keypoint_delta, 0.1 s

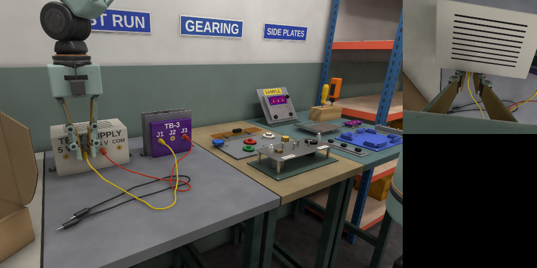R -331 275 667, 0 100 0, 86 0 50, 23. Base. Camera 355, 0 31 95, 100 -1 0

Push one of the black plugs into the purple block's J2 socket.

R500496499501499500501499500 B500500500
